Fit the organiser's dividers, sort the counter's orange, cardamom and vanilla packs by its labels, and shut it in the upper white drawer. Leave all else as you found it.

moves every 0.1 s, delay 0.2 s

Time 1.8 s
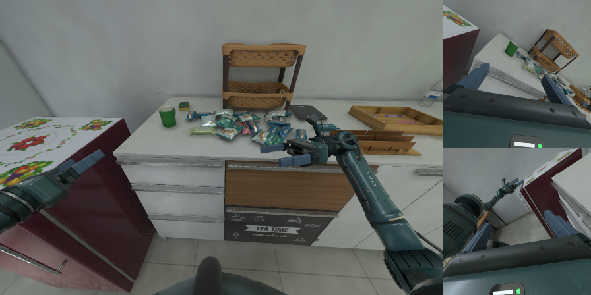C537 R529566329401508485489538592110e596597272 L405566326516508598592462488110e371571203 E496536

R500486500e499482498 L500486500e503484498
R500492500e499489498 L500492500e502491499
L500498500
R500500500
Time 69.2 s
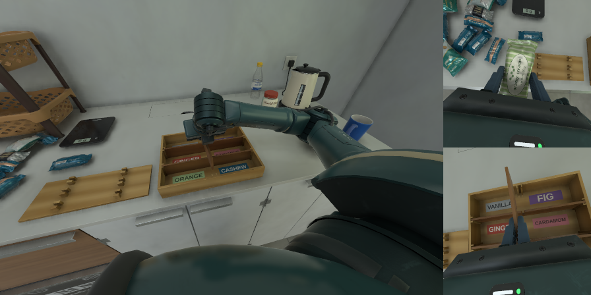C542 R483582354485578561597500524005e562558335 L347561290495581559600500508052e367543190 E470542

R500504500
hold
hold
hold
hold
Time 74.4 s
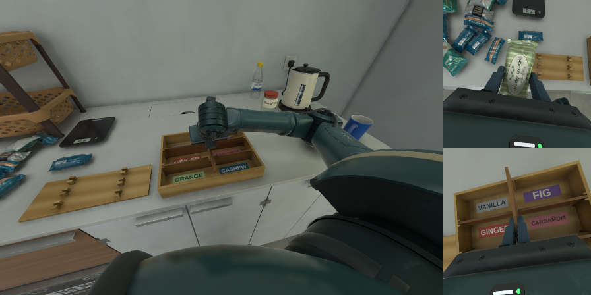C542 R482588356485579559597500524005e563560334 L347561290495581558600500508052e367543190 E470542

R500512498503500501500
R500509499
R501503500
hold
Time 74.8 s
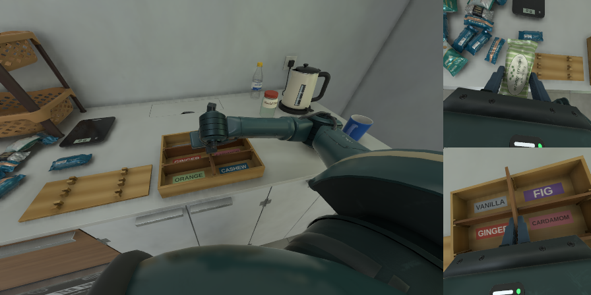C542 R483592355484576562597500524005e564562333 L347561290495581558600500508052e367543190 E470542

hold
R500500500
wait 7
R501505500
R501510499
R501514499
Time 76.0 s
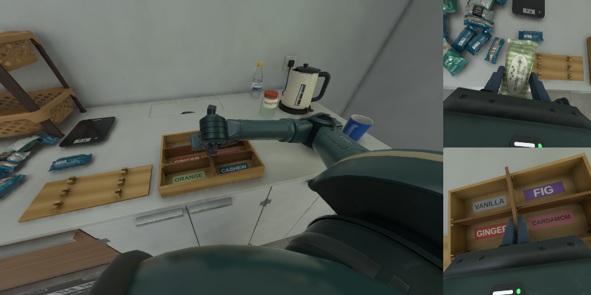C542 R483593355484576563597500524005e564563333 L347561290495581558600500508052e367543190 E470542

R501515499
R500512499
R500509499
R500506499
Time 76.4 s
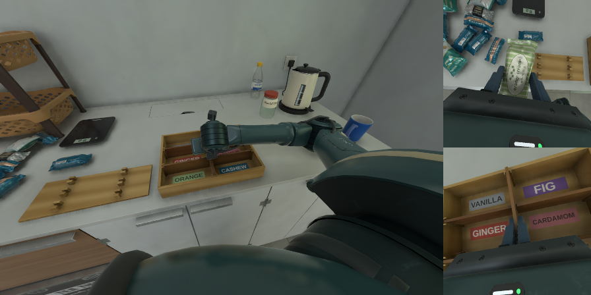C542 R483598355484576563597500524005e565565332 L347561290495581558600500508052e367543190 E470542

R500504499
R500503499
hold
hold
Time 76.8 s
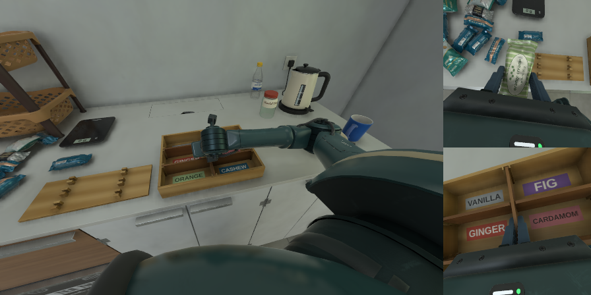C542 R483600355484576563597500524005e565566332 L347561290495581558600500508052e367543190 E470542

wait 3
R500503500499500499517
hold
hold
R500500500
R500498499 L502500501500501500500
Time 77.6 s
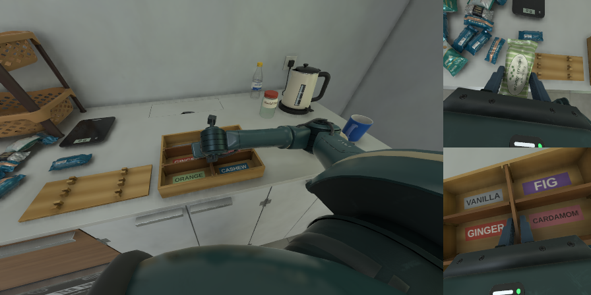C542 R483601355485576563597500524018e565566332 L347561290495581558600500508052e367543190 E470542

R500492500 L513502504500505500500
R500484501 L527504509499509500500
R502476502 L542505514499514501500
R505471504500499500503 L552507517498518501500
